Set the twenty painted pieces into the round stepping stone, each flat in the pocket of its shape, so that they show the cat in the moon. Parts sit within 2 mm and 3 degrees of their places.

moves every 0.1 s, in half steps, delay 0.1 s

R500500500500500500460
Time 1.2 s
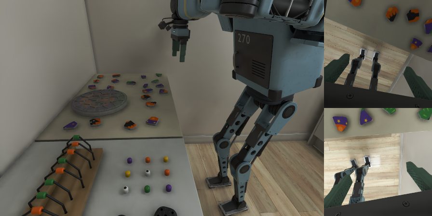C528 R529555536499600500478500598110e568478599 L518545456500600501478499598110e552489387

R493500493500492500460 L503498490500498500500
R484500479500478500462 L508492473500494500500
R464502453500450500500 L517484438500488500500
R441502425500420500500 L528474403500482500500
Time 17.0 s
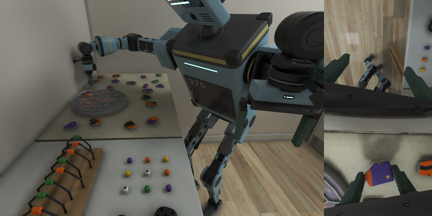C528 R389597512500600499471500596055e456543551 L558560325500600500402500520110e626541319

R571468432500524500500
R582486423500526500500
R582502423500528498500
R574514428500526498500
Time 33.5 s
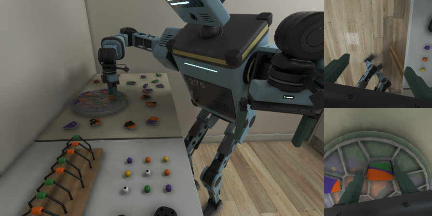C528 R434597463500600500554500416057e447531537 L558560325500600500402500520110e626541319

R486476433500562500500
R482484405500590500500e464448403
R481490393500602500500e466452386
R483498391500604500500e474460384
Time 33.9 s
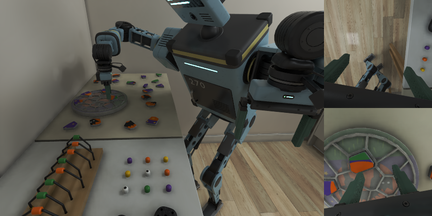C528 R431592447500600500504500400057e440520518 L558560325500600500402500520110e626541319

R483504391500602502500e480474383
R481510393500602502500e488482387
R482516403500594500500e493496398
R485520415498582500500e489528419
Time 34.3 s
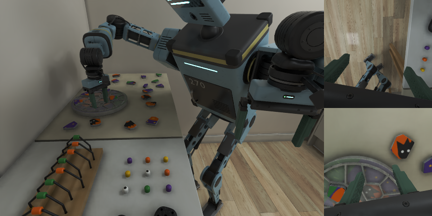C528 R428594423500600501433501426057e438516493 L558561325500600500402500520110e626541319

R489518439498560502500e490536449
R493514466500536502500e495522470
R497506484500516500500e499508488
Re500502500
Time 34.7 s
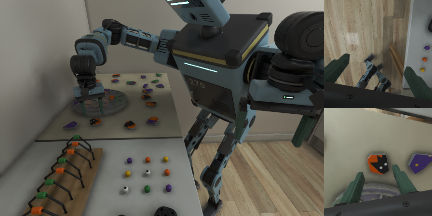C528 R426597411500600501410501457057e436521484 L558561325500600500402500520110e626541319

hold
hold
R500516502
R502532504
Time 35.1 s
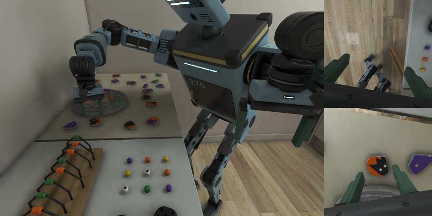C528 R426598411501600500410501457057e436522484 L558560325500600500402500520110e626541319

R502538504500502500500
R502536502e494524501
R502526500e493530507
R500516500e494524504
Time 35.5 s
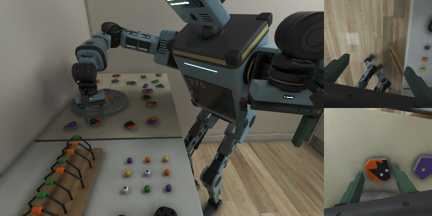C528 R427605411501600500409501458057e435527484 L558560325500600500402500520110e626541319

hold
hold
R500500500500500500480
hold
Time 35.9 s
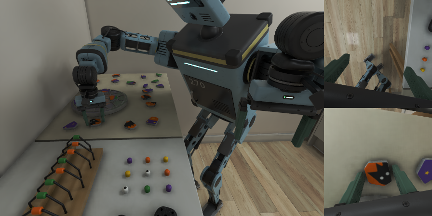C528 R426607411501600500409501458057e435528484 L558561325500600500402500520110e626541319

R500500500
hold
hold
hold
R500488500500500500490
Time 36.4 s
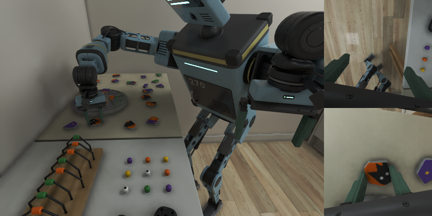C528 R426607411501600500409501458044e435528484 L558560325500600500402500520110e626541319

R500474500
R500456500
R500444502500502500500
R499452506500514500500
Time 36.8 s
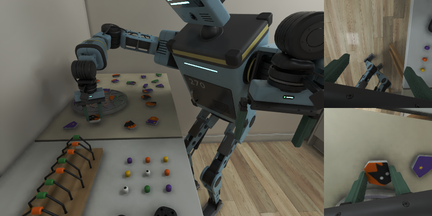C528 R426598411501600500409501459044e436524486 L558560325500600500402500520110e626541319

R497468514500530500500
R493480531500560500500
R488486543500586500500e502490544
R488490549500598500500e502494546
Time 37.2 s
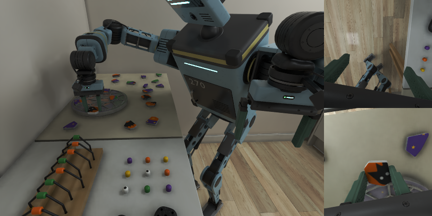C528 R425593417501600499400501501044e436521492 L558560325500600500402500520110e626541319

R488496549502600500500
R488498549502600500500
R488500549500600500500
R488500549500600502500
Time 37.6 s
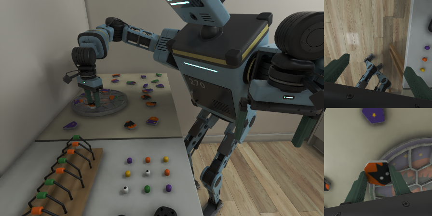C528 R422592428500600500428501570044e437519502 L558561325500600500402500520110e626541319

R488500549500600500500e508500544
R486504547500600500500e506508542
R486510547502598500500
R490514545502592500500
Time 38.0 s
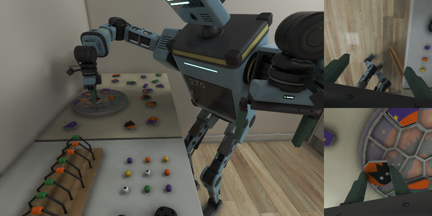C528 R419593439500600500496500600044e439519511 L558560325500600500402500520110e626541319

R491516539500580500500
R494514527500558502500
R495510516500534502500
R499506506500516500500
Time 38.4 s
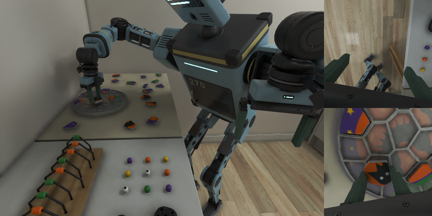C528 R417596445499600500540500591044e440520516 L558560325500600500402500520110e626541319

R500502502
hold
hold
R500506498
R500512498
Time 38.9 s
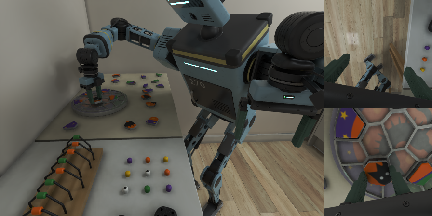C528 R417597446500600500542500591044e440520516 L558560325500600500402500520110e626541319

R500516498
R502516500
R500512500
R500508500500500500510
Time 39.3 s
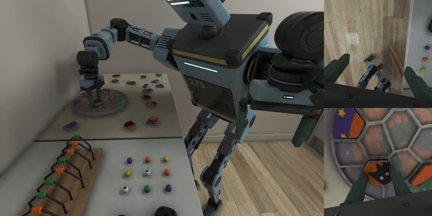C528 R417600445500600500542500591044e439521515 L558560325500600500402500520110e626541319

R500504500500500500507
hold
hold
hold
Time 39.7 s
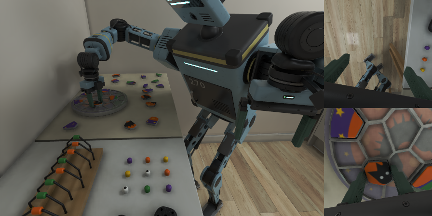C528 R417601445500600500542500591051e439521515 L558560325500600500402500520110e626541319

hold
R500486500
R498472502500498500503
R495468516500488500500
R489470537500474500500
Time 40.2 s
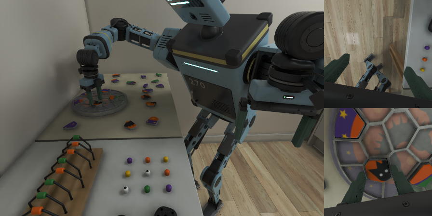C528 R417596447500600500539500592054e440520518 L558561325500600500402500520110e626541319

R476476574500448500500
R467484605500428500500e530542590
R462492616500420498500e534554589
R461496614500420500500
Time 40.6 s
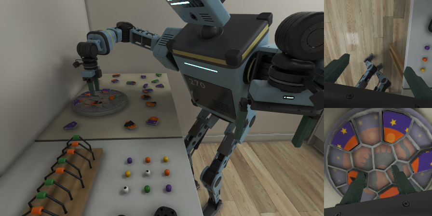C528 R410592467500600499491501600054e446528535 L558560325500600500402500520110e626541319

R463500611502422500500
R465502611502422500500
R465500609500422500500
R463500609500424500500
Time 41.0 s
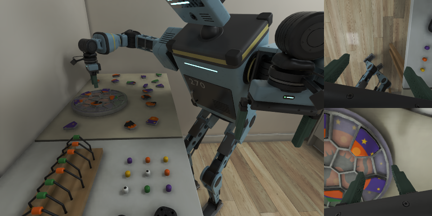C528 R402592491500600499437501577054e454540548 L558560325500600500402500520110e626541319

R463500607502426500500
R465500607502426502500
R465502605502426502500
R465506605502426500500
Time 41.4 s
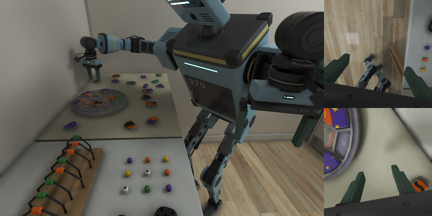C528 R394592514500600499405501531054e459548554 L558560325500600500402500520110e626541319

R465508605502428500500
R466514601500430502500
R468518595500434502500
R474516572502450502500
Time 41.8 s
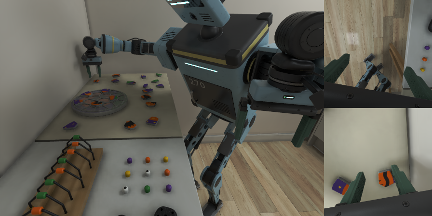C528 R386596536501600499402501479054e460551555 L558560325500600500402500520110e626541319

R484512546502470502500
R490506523502486502500
hold
hold
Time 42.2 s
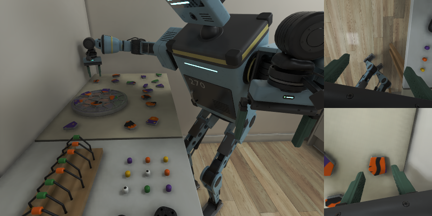C528 R384597542500600500406500465054e460550554 L558560325500600500402500520110e626541319

R500498500500500500500
hold
R500502500
R502516500500504500500
R504530504500508500500
R504536504500506500500e504502506
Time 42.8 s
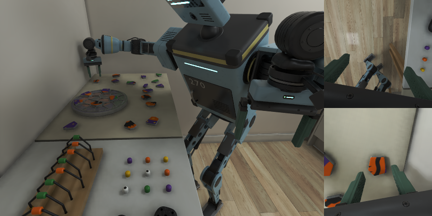C528 R384600543500600500406500467054e460551555 L558560325500600500402500520110e626541319

R502536502500504500500
R502526500
R500514500
hold
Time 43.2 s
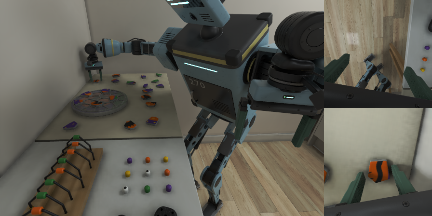C528 R385606543500600500405500469054e461551555 L558560325500600500402500520110e626541319

hold
R500500500500500500480
hold
hold
